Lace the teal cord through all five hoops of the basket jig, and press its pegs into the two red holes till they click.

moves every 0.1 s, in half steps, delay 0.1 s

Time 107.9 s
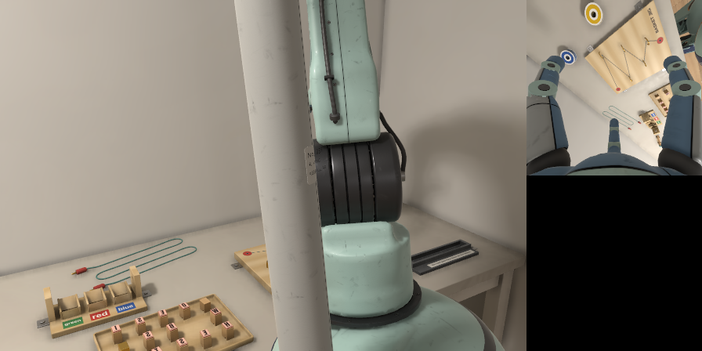C518 R534567499500600499440499420142t500418647i571541647m429541647e522462424

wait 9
Rt500501500i499499500m501499500
Ri496498501m504498501
Rt500520506i482490506m518490506
Rt500523506i482490505m518490505
Rt500520505i482490504m518490504
Rt500512501i482490502m518490502
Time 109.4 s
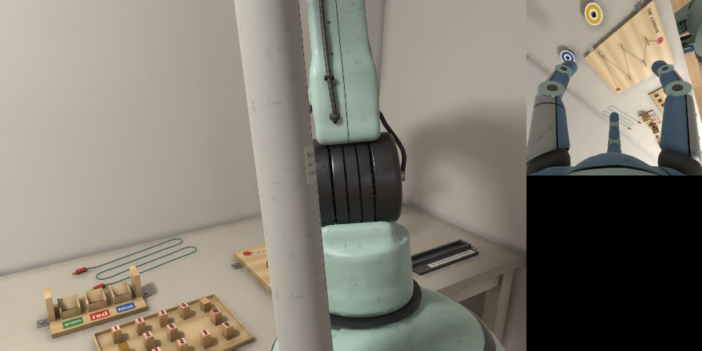C518 R534567499500600499440499420112t500437652i556532652m444532652e522462424

Rt500508500i482490501m518490501
Rt500507500i483490500m517490500
Rt500508499i487492499m513492499
Rt500509498i491495498m509495498
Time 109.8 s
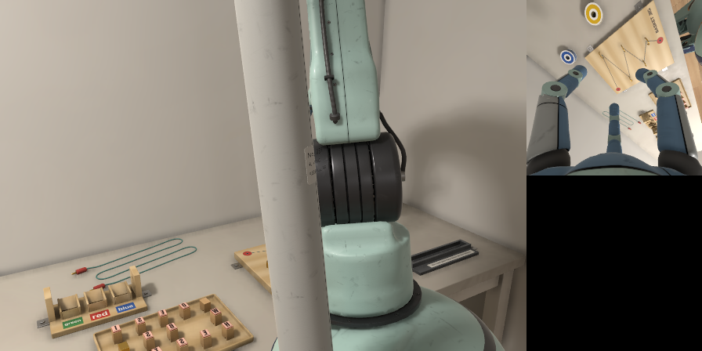C518 R534567499500600499440499420075t500448653i536521653m464521653e522462424

Rt500510498i494496498m506496498
Rt500510496i495497497m505497497
Rt500510496i495497497m505497497
R497502500t500508496i495497497m505497497
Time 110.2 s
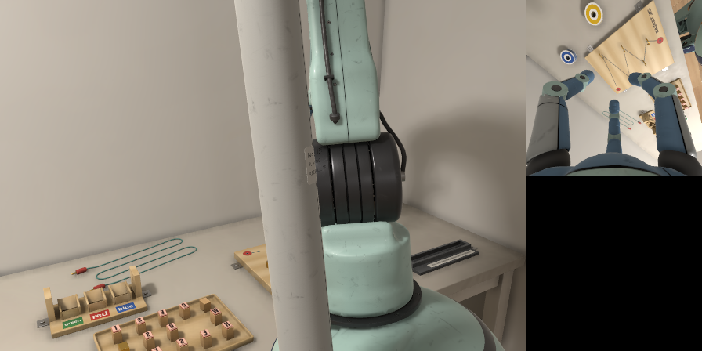C518 R534567499500600499440499420053t500460649i528516650m472516650e522462424

R479508494i496498497m504498497
R457518490500502500500
R433526484502504499500
R416534480
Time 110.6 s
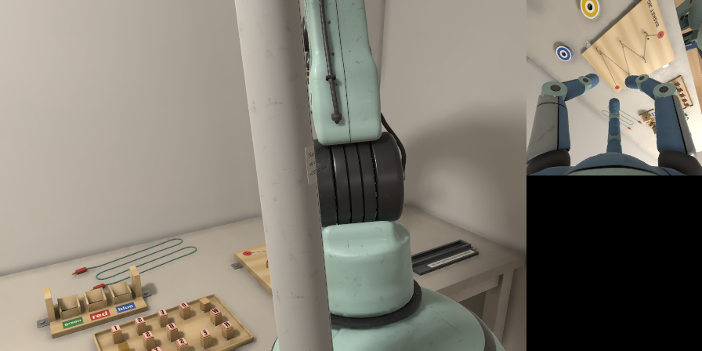C518 R528570498500600499439500421042t500466646i523513647m477513647e521462424

R409536478502504499500
R408538480
R407538478501504502500
R407538478501504502500
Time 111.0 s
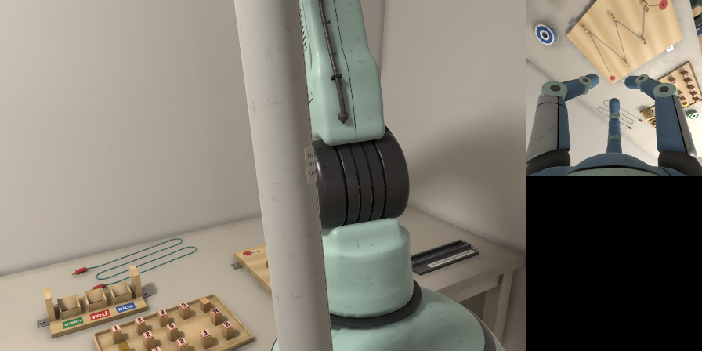C518 R508578493502600500437501422042t500466646i523513646m477513646e516462424

R408538480501504502500
R407538478501504502500
R405538477501504502500
R407538478501504502500
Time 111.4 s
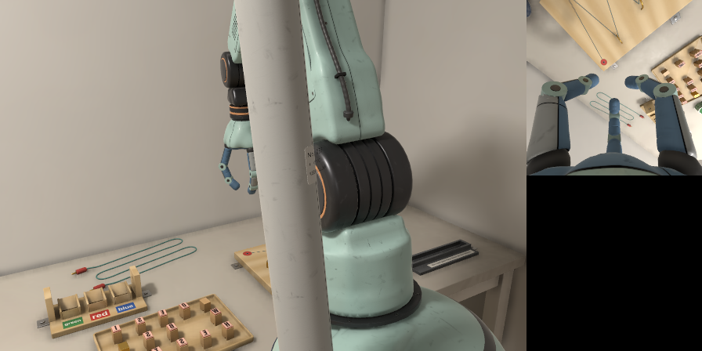C518 R487586488502600501435503424042t500466646i523513646m477513646e509464426

R407538478
R407538478500504500500
R407538478
R404540478501504502500
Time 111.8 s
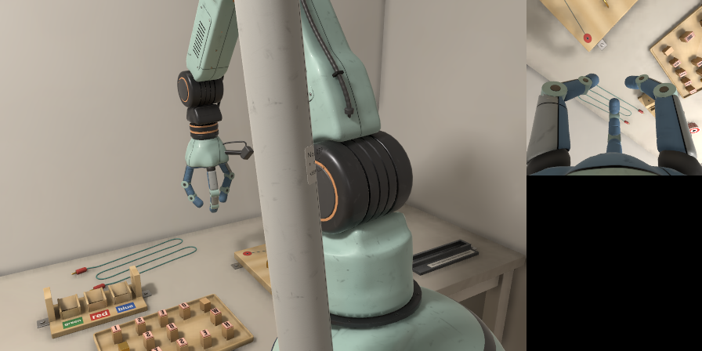C518 R467595483503600502433504426042t500466646i523513646m477513646e499469430

R407538478503504500500
R407538478503504500500
R407538478501504502500
R407538478500504500500
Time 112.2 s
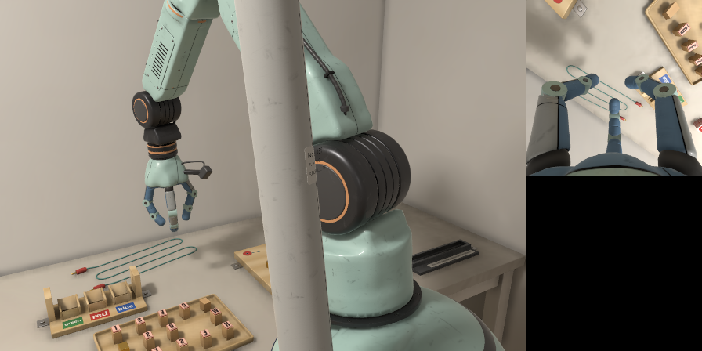C518 R446603479504600504431505428042t500466646i523513646m477513646e487476433

R407538478500504500500
R407538478501504502500
R408536477501504502500
R411538477501504502500
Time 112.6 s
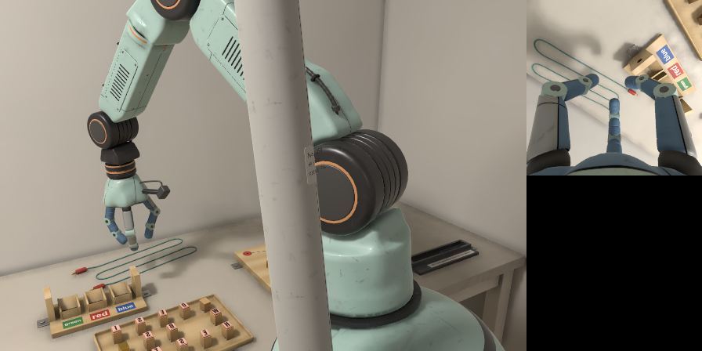C518 R426612474505600504428506431042t500466646i523513646m477513646e474486435

R418544482
R429550485501502502500
R457550490
R483544496
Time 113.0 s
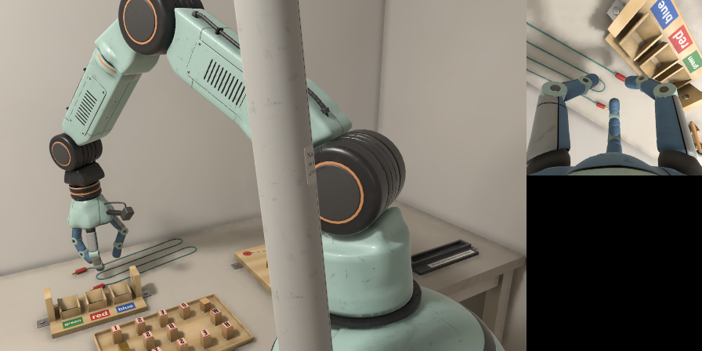C518 R409622470505600504427507432042t500466646i523513646m477513646e462498435

R498524501
R501508502
R502500499500500500500
hold
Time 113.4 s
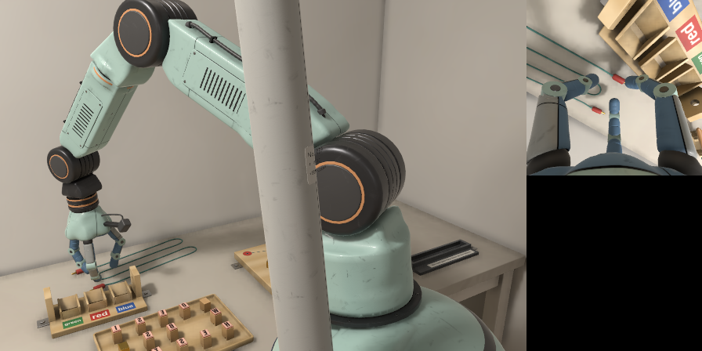C518 R408626470505600505427507432042t500466646i523513646m477513646e459503435

R500500500i492495500m508495500
hold
hold
hold
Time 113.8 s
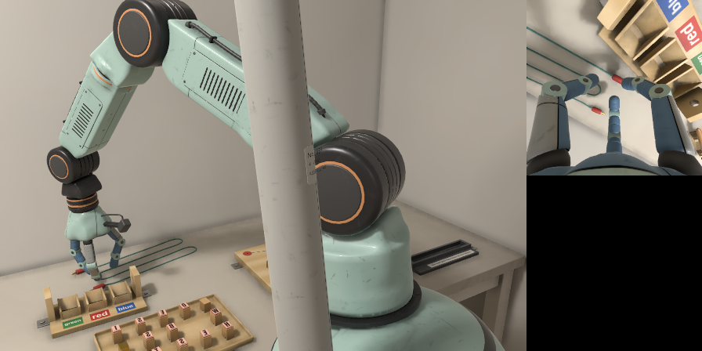C518 R408626470505600505427507432032t500466646i517510647m483510647e459503435

hold
hold
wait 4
R501510502
R504520502
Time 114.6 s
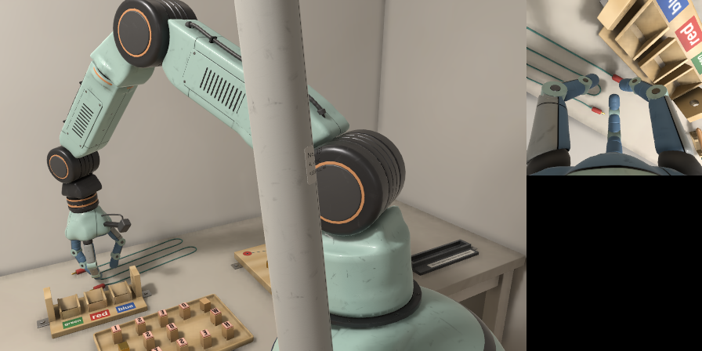C518 R408627470505600505427507432029t500466646i515509646m485509646e459503435

R504526502
R501524502
R501522502
R500520500
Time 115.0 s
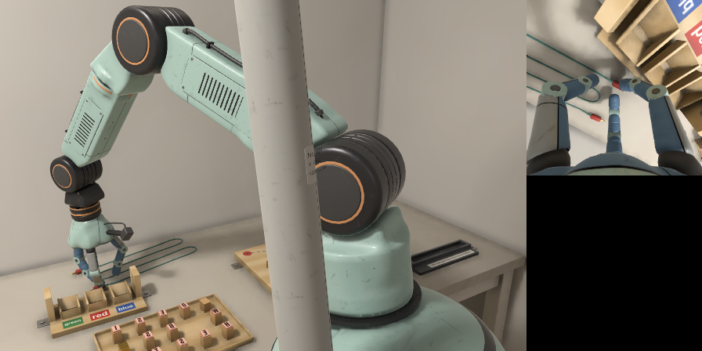C518 R409632470505600504427507432029t500466646i515508646m485508646e458506436

R500514500
hold
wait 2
Ri494496500m506496500
hold
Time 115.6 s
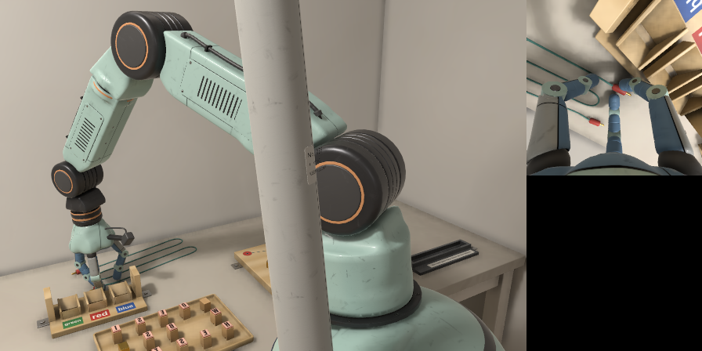C518 R409634470505600505427507432029t500466646i515508646m485508646e457508437

hold
Ri496498500m504498500
Ri495499499m505499499
Ri493498499m507499499
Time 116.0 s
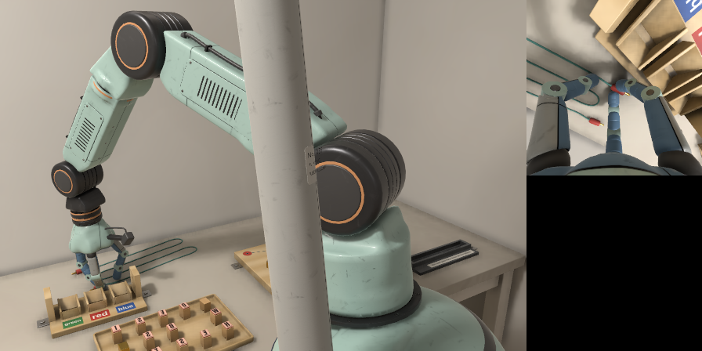C518 R409634470505600505427507432022t500466646i511505647m489505647e457507437

Ri491498498m509499498
Ri490499496m510499496
Ri489499495m511499495
Ri490500494m510500494
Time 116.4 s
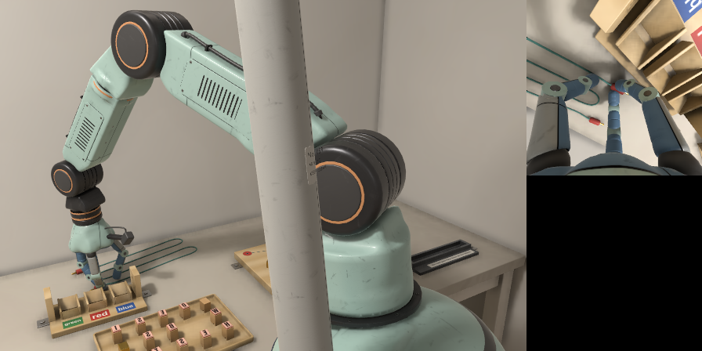C518 R409634470505600505427507432020t500466646i509504648m491505648e457507437

hold
hold
R510500518500488500500
R523500536500474500500
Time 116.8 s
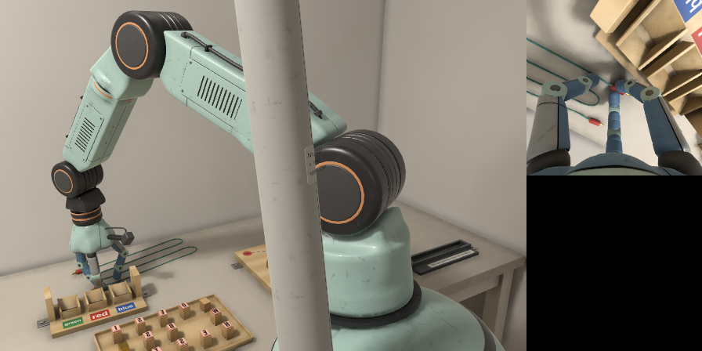C518 R409634470505600505428507431021t500467646i510505647m491505647e457507437

R533500543500470500500
R540500542502470499500
R544500538502466499500
R549500534500464500500
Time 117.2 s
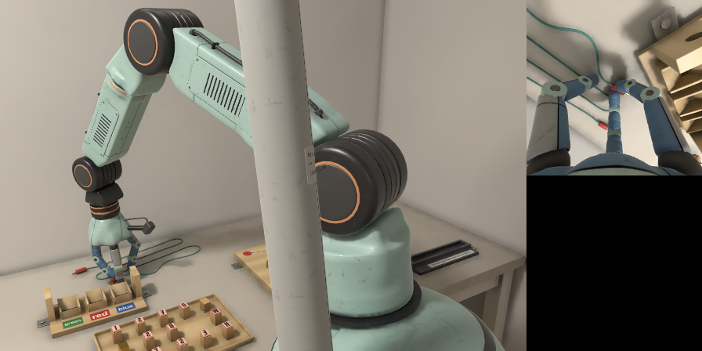C518 R417634480504600506445507417021t500466646i509505647m491506647e461506441

R556500531500464500500
R561500524500466500500
R563500514502468499500
R561500503502470499500
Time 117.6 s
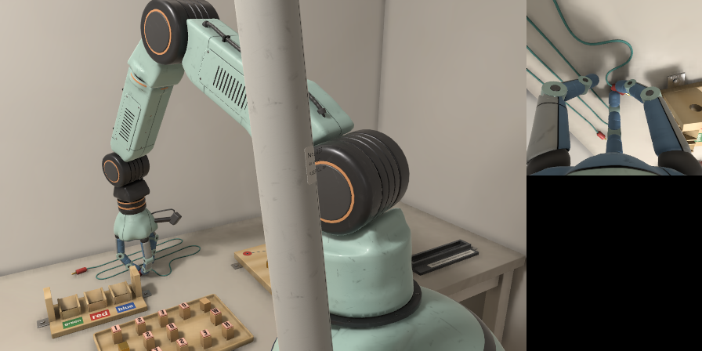C518 R429634486502600506469507405021t500466646i509505647m491506647e467503445

R558502487500474500500
R554500474500480500500
R551500464499484498500
R545502461499484498500
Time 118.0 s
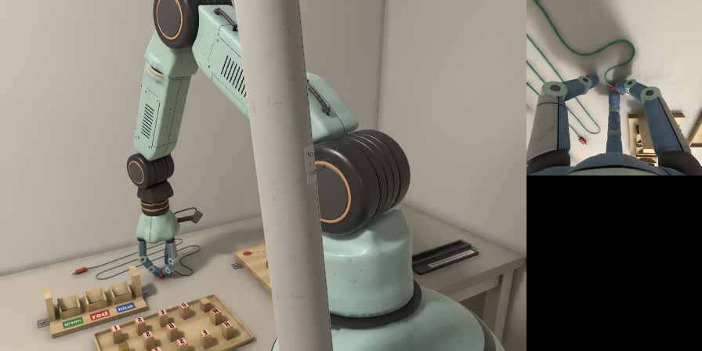C518 R441634482500600507487507401021t500466646i509505647m491506647e472497446

R543502458502486499500
R541502456502488499500
R538502459499488498500
R532502467499490498500
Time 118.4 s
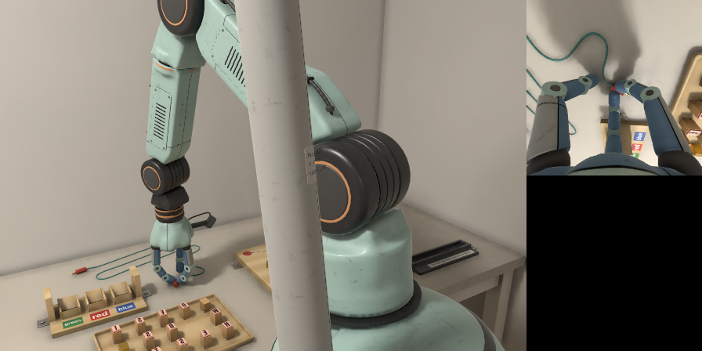C518 R451634473500600508498508400021t500466646i509505647m491505647e475492443

R518502481
R505502493500498500500
hold
hold
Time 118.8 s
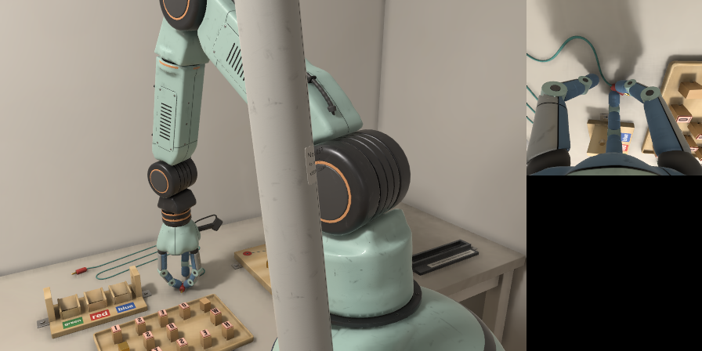C518 R454634469500600507502507400021t500466646i509505647m491505647e476490442

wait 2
Rt500495499i496498496m504498496
Rt500498493i491495486m509495486
R500500500t500502488
Rt500505488
Rt500507493
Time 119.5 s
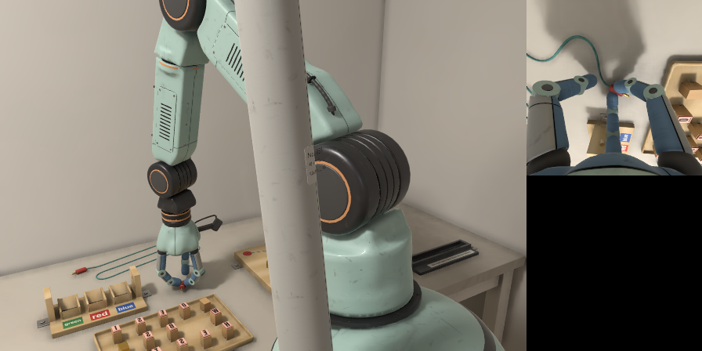C518 R454634469500600507501507400022t500465640i511502641m489502641e476490442

Rt500505497
R498498501
Rt500502499
R500498500t500504500
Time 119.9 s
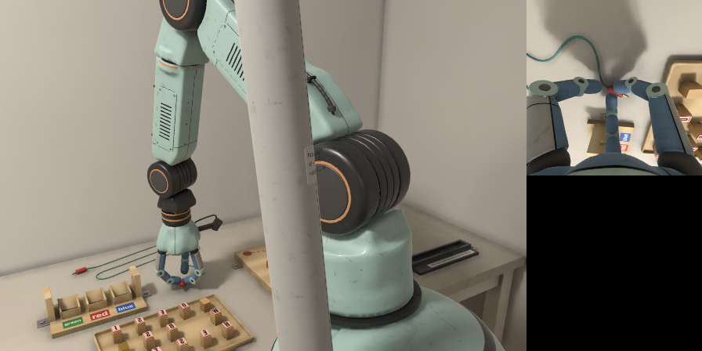C518 R454634469500600507501507400017t500472633i511501639m489502639e476490442

R500484500t500506500
R500464500
R500452500t500505500i492500494m508500494
R500446500t500502500i509510494m491509494
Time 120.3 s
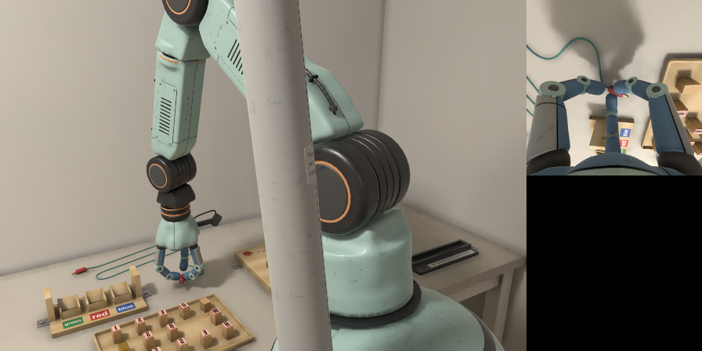C518 R454630469500600507501507400014t500478633i511501639m489502639e478487440

R477454507500510500500i510511492m490511492
R444466517499522498500i510511491m490511491
R418480524499530498500i504504498m496504498
R405492528500534500500i499500501m501500501
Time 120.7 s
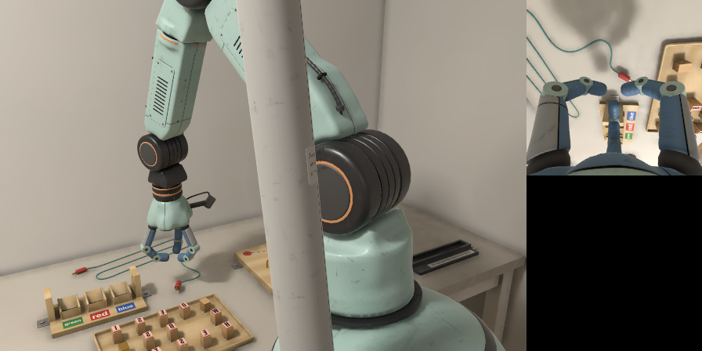C518 R448620471501600507493507400026t500480633i518510631m482511631e480482436

R400498529500536500500i498498503m502498503
R400498529502538499500i498498502m502498502
R402496527503538500500
R400496529501538502500
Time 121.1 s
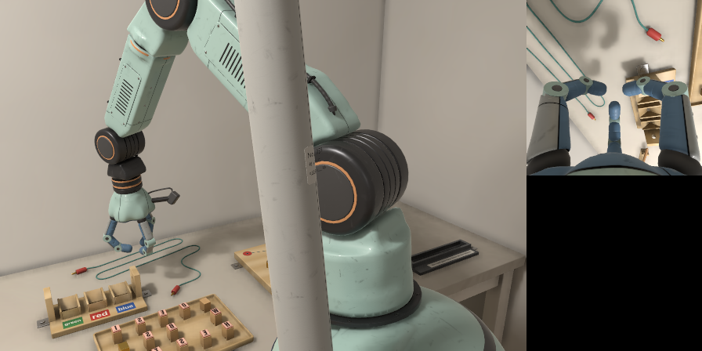C518 R427619477504600507467508406026t500479633i518510632m482511632e470491437

R400498529501536502500
R399498530503536500500
R402502530504538502500
R404508530504540502500
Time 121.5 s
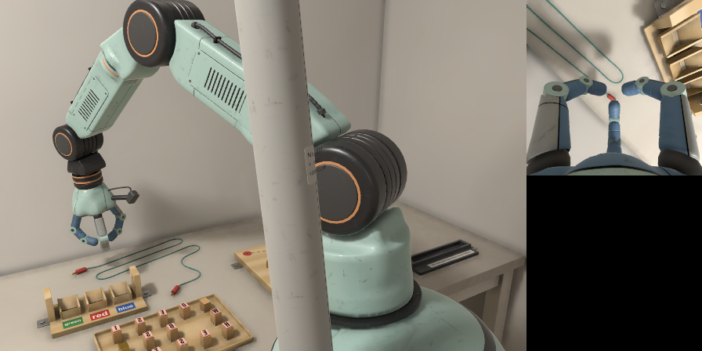C518 R405618483507600506442509419025t500479633i518510633m482510633e460505439

R429530522503528500500
R461556510
R484562506
R494552502
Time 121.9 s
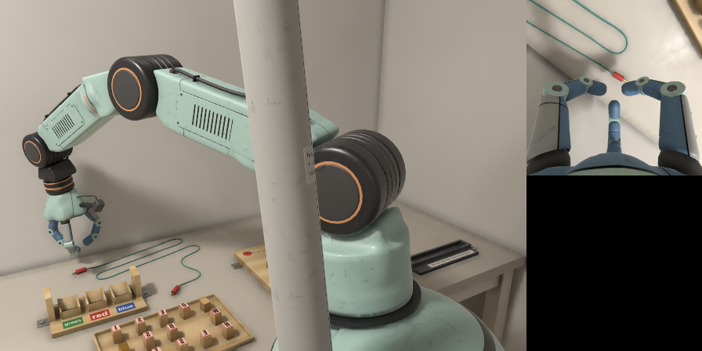C518 R390625488509599506427511433025t500479633i518510633m482510633e452526442

R498532501
hold
hold
hold
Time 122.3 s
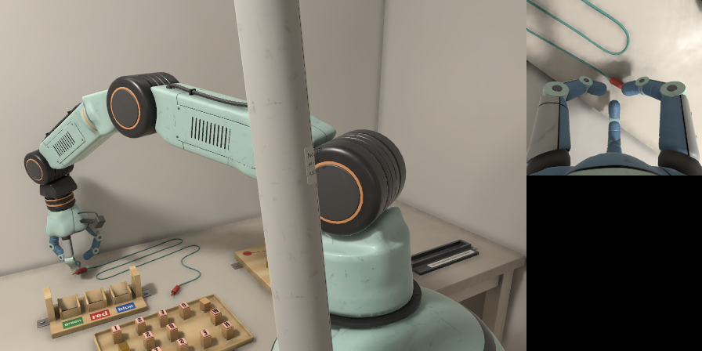C518 R389633488508599507427511432025t500479633i518510633m482510633e451532442

hold
R503502503
R505504503
R508506503
